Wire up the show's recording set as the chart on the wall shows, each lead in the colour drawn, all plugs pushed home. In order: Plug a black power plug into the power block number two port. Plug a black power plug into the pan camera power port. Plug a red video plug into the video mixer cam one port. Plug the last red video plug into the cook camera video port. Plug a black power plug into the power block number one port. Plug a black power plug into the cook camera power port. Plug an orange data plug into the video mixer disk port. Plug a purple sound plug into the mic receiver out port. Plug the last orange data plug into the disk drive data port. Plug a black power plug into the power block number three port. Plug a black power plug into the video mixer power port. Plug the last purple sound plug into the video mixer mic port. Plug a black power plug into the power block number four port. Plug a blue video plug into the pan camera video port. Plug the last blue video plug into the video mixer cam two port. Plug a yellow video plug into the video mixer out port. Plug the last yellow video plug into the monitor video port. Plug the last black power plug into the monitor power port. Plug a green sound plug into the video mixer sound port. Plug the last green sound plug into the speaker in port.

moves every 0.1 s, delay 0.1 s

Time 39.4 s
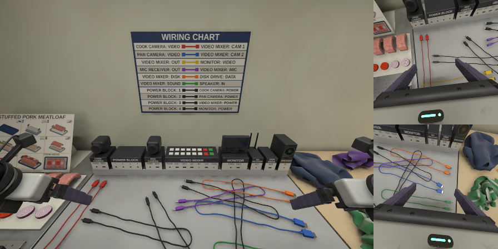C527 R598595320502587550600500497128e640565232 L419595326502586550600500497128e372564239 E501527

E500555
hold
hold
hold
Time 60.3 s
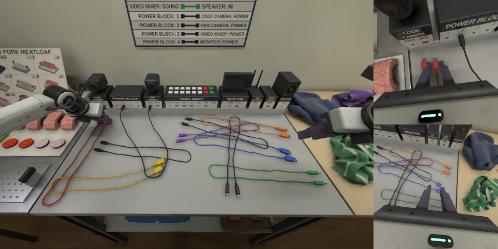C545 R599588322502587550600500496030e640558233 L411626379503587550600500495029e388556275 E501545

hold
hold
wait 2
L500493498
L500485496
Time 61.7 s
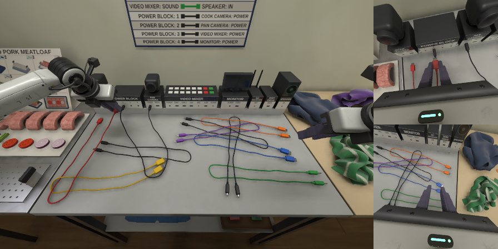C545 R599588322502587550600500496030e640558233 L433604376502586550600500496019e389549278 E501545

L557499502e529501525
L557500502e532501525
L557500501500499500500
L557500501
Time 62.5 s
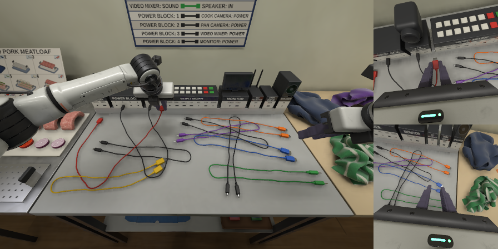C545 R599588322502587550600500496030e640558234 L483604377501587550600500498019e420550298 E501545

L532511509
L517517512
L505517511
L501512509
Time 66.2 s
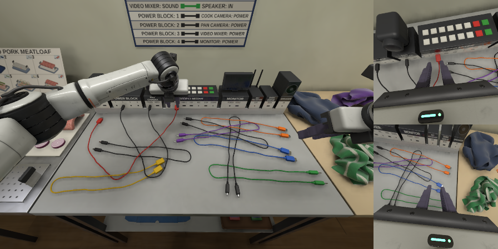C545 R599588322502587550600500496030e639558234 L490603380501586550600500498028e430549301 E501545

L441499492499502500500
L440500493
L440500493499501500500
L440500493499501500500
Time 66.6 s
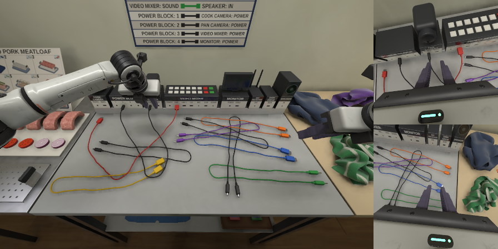C545 R599588322502587550600500496030e640558233 L466601377502586550600500496031e409549293 E501545

L439500493500502500500
L439500493500502500500e465495470
L440500493e470494471
L440500494500501500500e473495470
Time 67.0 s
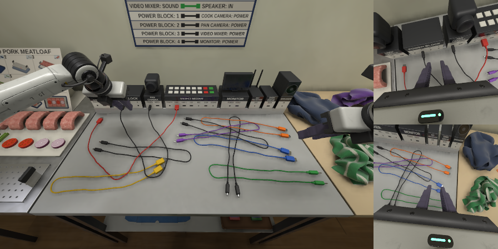C545 R599588322502587550600500496030e640558233 L439601374503586550600500494031e392548281 E501545

L441501494500502500500
L445505494
L451511496
L464522500
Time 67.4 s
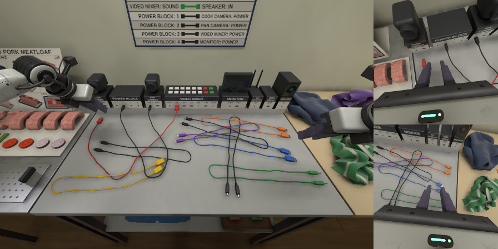C545 R599588322502587550600500496030e640558233 L414602372505586550600500491031e381547269 E501545

L476532503
L485530503
L491521503
L496510501
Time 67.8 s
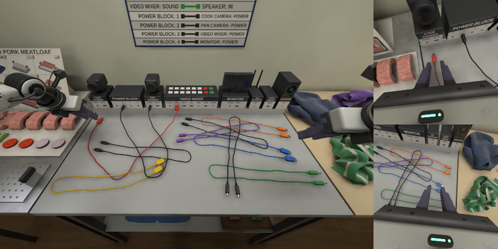C545 R599588322502587550600500496030e640558233 L401614372505587550600500491031e380550266 E501545

hold
L500500500
L500500500500501500500
hold
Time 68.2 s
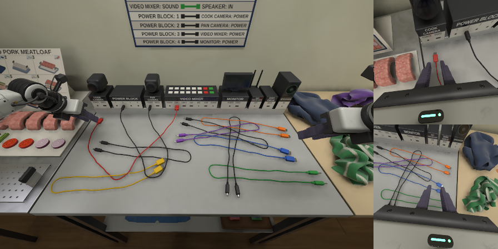C545 R599588322502587550600500496030e640558233 L400617373504587550600500491031e380551266 E501545

L500500500500500500500
hold
hold
L501502505
L501505510500501500500
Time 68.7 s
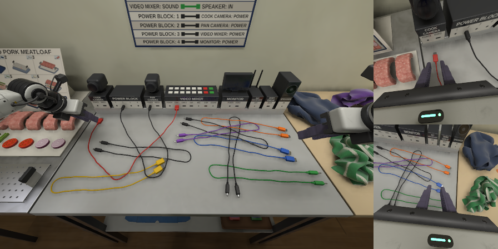C545 R599588322502587550600500496030e640558233 L400617373505587550600500491031e380551266 E501545

L501510516
L501514518500501500500
L501515514500501500500
L500514508
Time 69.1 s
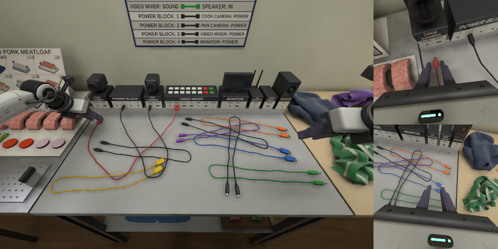C545 R599588322502587550600500496030e640558233 L401622380506587549599500489031e385554272 E501545

L500511503
L500508501
hold
hold
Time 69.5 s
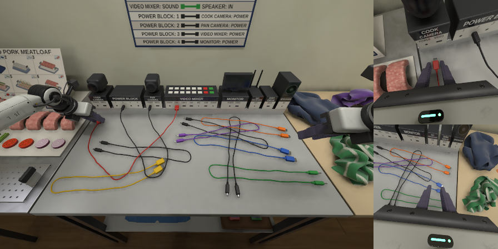C545 R599588322502587550600500496030e640558233 L401626381506587549599500489031e387556274 E501545

L500500500500500500469
hold
hold
hold
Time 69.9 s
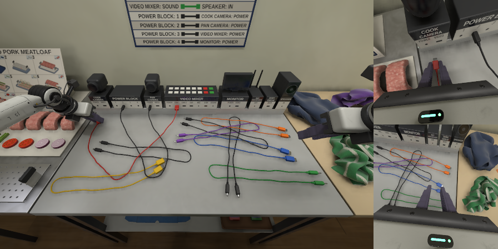C545 R599588322502587550600500496030e640558233 L401626381506587549599500489019e387556274 E501545

hold
hold
L499493498
L499484495
L501473493
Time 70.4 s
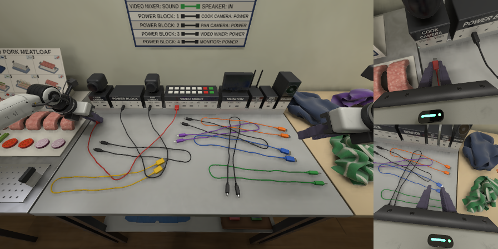C545 R599588322502587550600500496030e640558233 L401624380506587550599500489019e387556273 E501545

L504466493500498500500
L511464497500495500500
L516469502499493500500
L515487509499494500500
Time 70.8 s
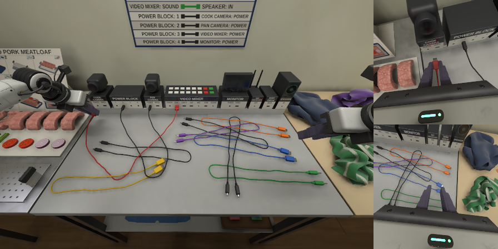C545 R599588322502587550600500496030e640558233 L404610378503586550600500494019e384551271 E501545

L509504513500496500500
L503512512
L500512508
L500507504
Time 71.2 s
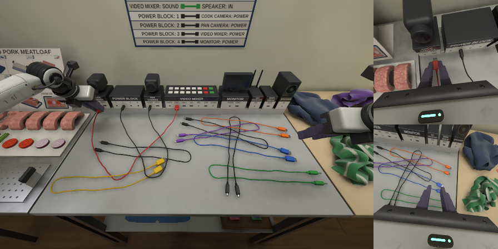C545 R599588322502587550600500496030e640558233 L407611383501587550600500499019e388551276 E501545

hold
hold
L500500500
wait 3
L500501506
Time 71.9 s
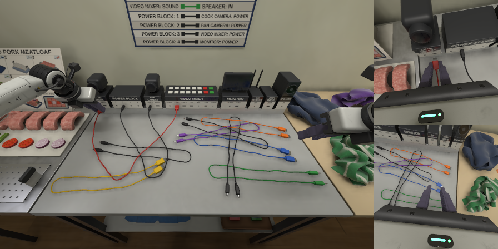C545 R599588322502587550600500496030e640558233 L407612384501587550600500499019e389551277 E501545

L500503512
L500502513
L500500510
L500499508
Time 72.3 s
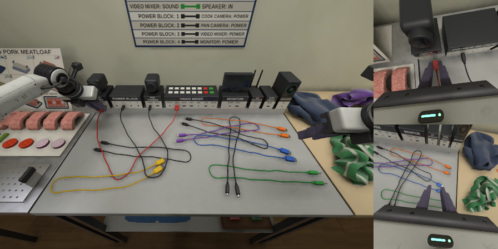C545 R599588322502587550600500496030e640558233 L407613388501587550600500499019e392552280 E501545

L500500509
L500500511
L500501513
hold
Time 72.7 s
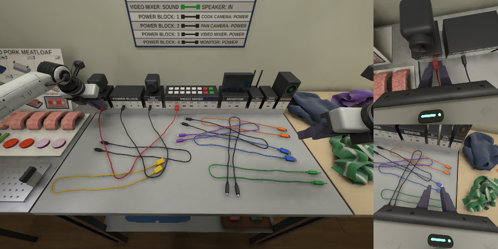C545 R599588322502587550600500496030e639559234 L407613390501587548600500499019e395552284 E501545

hold
L499501503
L499501499
L500500498
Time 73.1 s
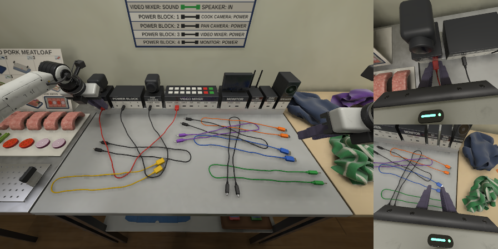C545 R599588322502587550600500496030e640559234 L407613391501587549600500499019e395552284 E501545

hold
hold
L500500499500500500510
L500500498500500500509
hold
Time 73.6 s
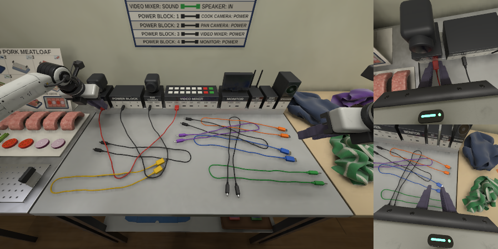C545 R599588322502587550600500496030e640558233 L407613390500586550600500499019e394552282 E501545

L500500499
L500499499
L500495496
L500488491e491491494
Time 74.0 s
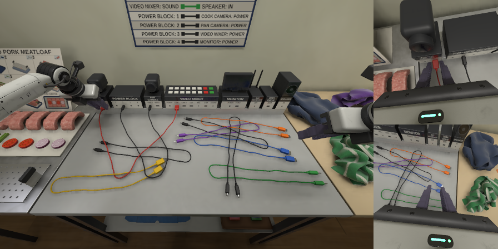C545 R599588322502587550600500496030e640558233 L407612389500587550600500499028e394552282 E501545

L500481485500499500500
L501478480500496500494
L505484476499487500500
L509493474499477500500
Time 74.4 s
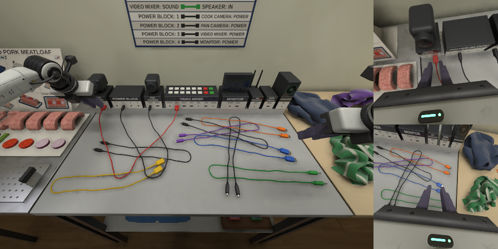C545 R599588322502587550600500496030e640558233 L407605384499586551600500502022e388548277 E501545

L512501473499469500500
L513505473499464500500
L514507472499462500500
L515507471500462500500
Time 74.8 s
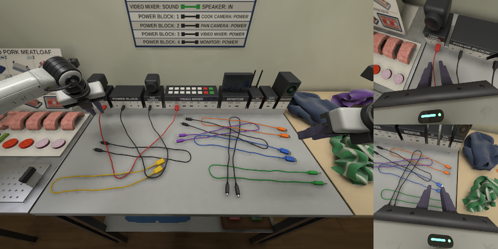C545 R599588322502587550600500496030e640558233 L413605370475587543587500550022e388548277 E501545

L515507470500462500500
L516508469499462500500
L516507468499465500500
L516505468499470500500e518501514
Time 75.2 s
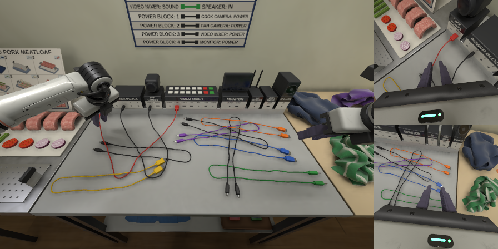C545 R599588322502587550600500496030e640558233 L419607357456586524546499589022e397551285 E501545

L512503473499480500500e509494508
L507502481499490500500e502492503
L503501490499496500500e500494501
L501500497
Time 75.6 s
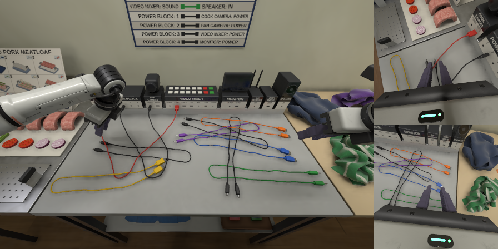C545 R599588322502587550600500496030e640558233 L423609347451586512522500597022e401550288 E501545

hold
hold
hold
L503500498500506499500e494493497
L506499497500514499500
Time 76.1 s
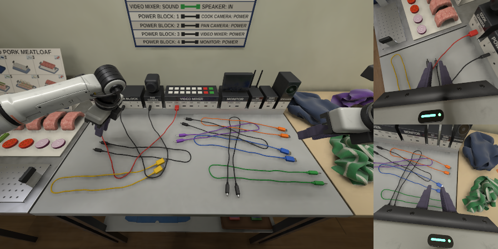C545 R599588322502587550600500496030e640558233 L424608347451586511522500598022e401549288 E501545

L509497496499523498500e482491487
L513497494498531497500e480491484
L515496493498535497500
L516497492498535498500
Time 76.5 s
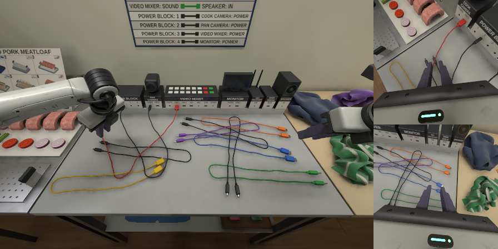C545 R599588322502587550600500496030e640558233 L428607345459588525553500585022e394545284 E501545

L517497491498535498500
L517496491498535498500
L517496491498536498500
L517496490497536498500
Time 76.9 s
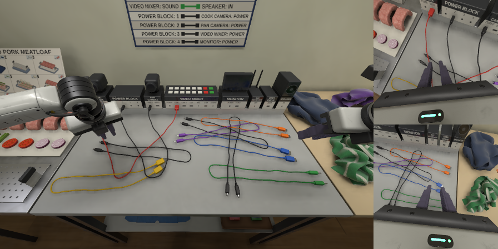C545 R599588322502587550600500496030e640558233 L435606341479590539589500546022e385544274 E501545

L517497489497535499500
L516497489497533500500
L513497491498526500500
L509498494499518499500
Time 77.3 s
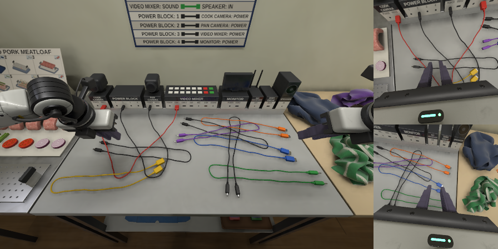C545 R599588322502587550600500496030e640558233 L442604336502592540600500495022e379543266 E501545

L504500497499509499500
L501500499499503500500
hold
hold
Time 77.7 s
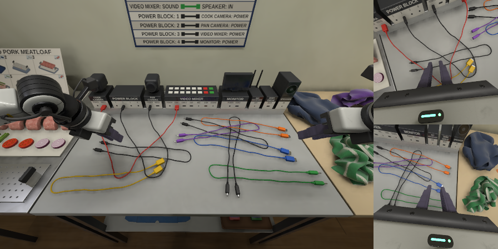C545 R599588322502587550600500496030e640558233 L445604334509592538597500477022e378542264 E501545

hold
L488502503
L474504506
L460506508
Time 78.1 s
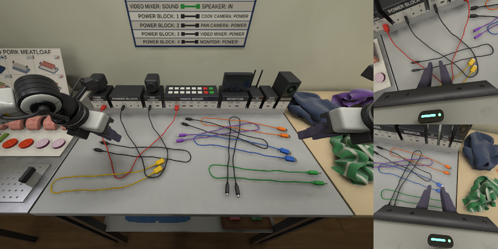C545 R599588322502587550600500496030e639558233 L441604335509592538597500478022e377542263 E501545

L453508510
L461509508
L476509505
L489505503
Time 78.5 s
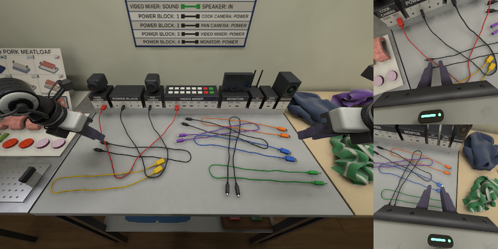C545 R599588322502587550600500496030e640558233 L424608339509592538597499477022e373542254 E501545

L497502501
hold
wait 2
L500500501500493500500
L500500502500484500500
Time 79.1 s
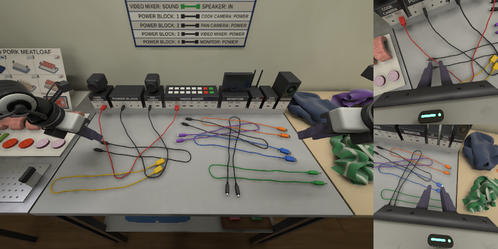C545 R599588322502587550600500496030e640558233 L422609339509592538597500478022e372543253 E501545

L500500504500475500500
L500500505500467500500
L500500505500463501500e513501528
L500500504500462501500e517499532
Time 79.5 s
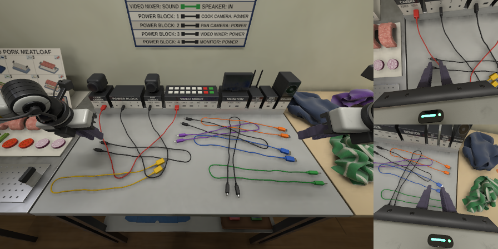C545 R599588322502587550600500496030e640558233 L422609341496592539599499513022e375544259 E501545

L500500503500462500500
L500500503500462500500
L501500502500462500500
L502500502500463500500
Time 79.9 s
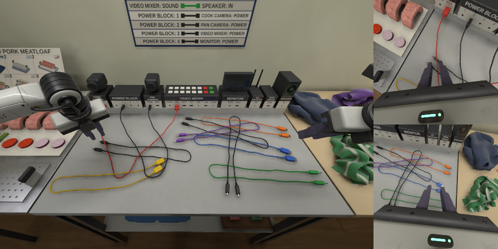C545 R599587322502587550600500496030e640558234 L422608342475592530576500565022e383544272 E501545

L502500503500464500500
L502500505500467500500
L501500508500478501500
L500500509500488501500
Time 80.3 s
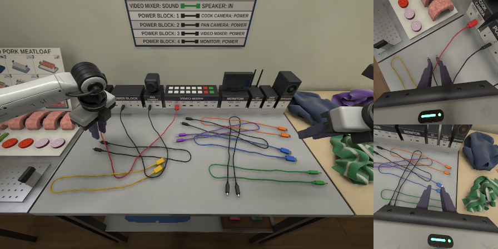C545 R599587322502587550600500496030e640558234 L423608344463592512531500595022e394546283 E501545

L500500505500495500500
hold
hold
hold
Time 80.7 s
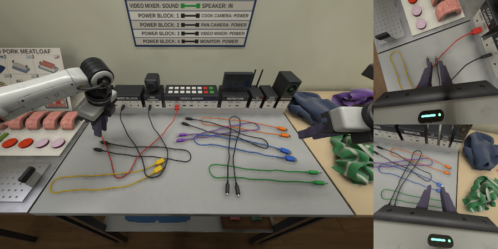C545 R599587322502587550600500496030e640558234 L423608346462592508520500598022e397546286 E501545

hold
L505501500500500500497
L511502499
L514502498
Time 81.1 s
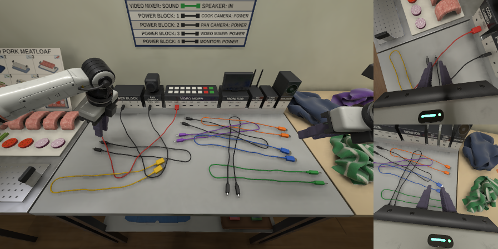C545 R599587322502587550600500496030e640558234 L425609346462592508521500598022e398546286 E501545

L512504497
L507514498
L502524499
L500528500
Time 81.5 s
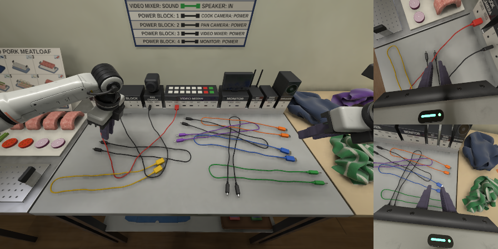C545 R599587322502587550600500496030e640558234 L429613345462592508521500598019e400548288 E501545

L499528500
L500524500
L499518501
L494510502
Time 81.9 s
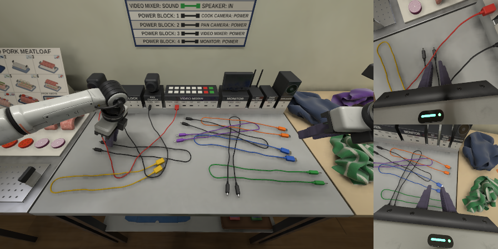C545 R599587322502587550600500496030e640558234 L429624345462592508521500598019e401553288 E501545

L489504502
L486500503
L485499503
L485499503
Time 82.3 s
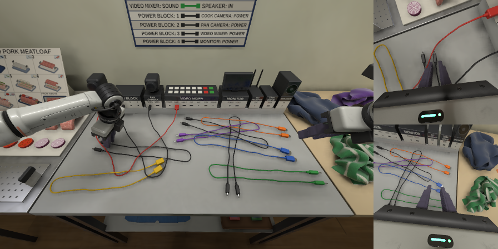C545 R599587322502587550600500496030e640558234 L424626346462592508521500598019e400554286 E501545

L486500503
L491500502
hold
hold
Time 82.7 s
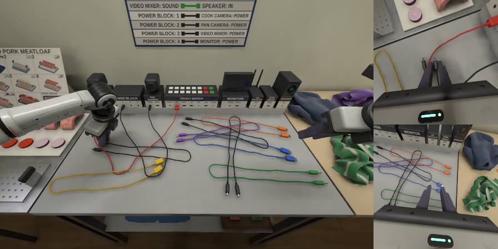C545 R599587322502587550600500496030e640558234 L419626347462592508521500598019e397553285 E501545

L501500500500500500481
hold
L500500500
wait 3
L505499499
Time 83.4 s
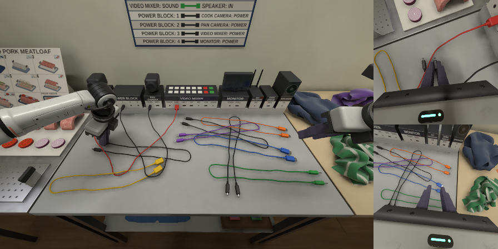C545 R599587322502587550600500496030e640558234 L419626347462592508521500598011e397553285 E501545

L510498498
L516496497e506497505
L520493496e508495507
L518483496
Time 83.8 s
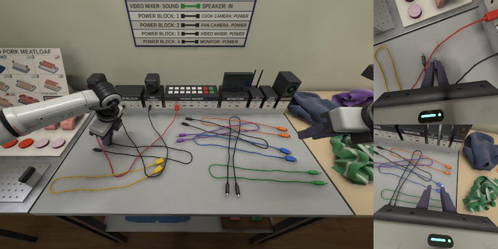C545 R599588322502587550600500496030e640559233 L425625346462592508521500598011e399553286 E501545

L514475497
L509475499
L505481499
L502489499
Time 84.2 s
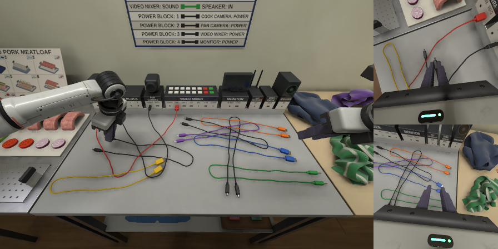C545 R599588322502587550600500496030e640558233 L430615345462592508521500598011e401550288 E501545

L500496500
hold
hold
hold
L498497506500508500500
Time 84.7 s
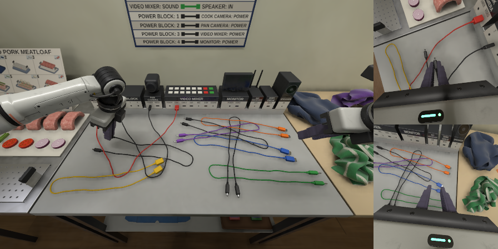C545 R599588322502587550600500496030e640558233 L430614345462592508521500598011e401549288 E501545

L496493514500517500500
L493488522500527500500
L492485528501535500500
L491484531501538500500
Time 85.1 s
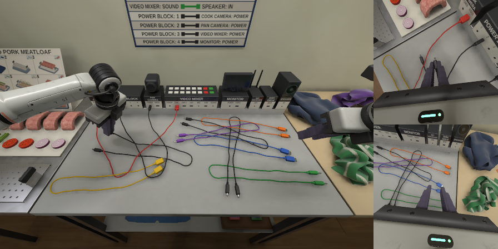C545 R599588322502587550600500496030e640558233 L429611351465592516544501590011e398547287 E501545

L492485533501539500500
L492490533500539500500
L492495533500539500500
L492498533501538499500
